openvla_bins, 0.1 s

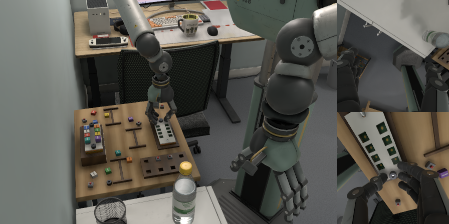R -28 21 1257, -1 80 60, -100 -7 7, 20, tips 0 -20 145, 23 18 147, 0 18 147, -23 18 147. L 196 152 689, -1 80 60, -65 -46 60, 126, tips 0 76 145, 23 -74 147, 0 -74 147, -23 -74 147. Camera 1629, 1 -80 -60

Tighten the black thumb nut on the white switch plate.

128 128 128 128 131 130 22 128 130 128 128 127 128 128 126 128 128 127 128 128 128 128 128 128 128 255 128 128 128 128 128 128 128 128 128 128 128 128
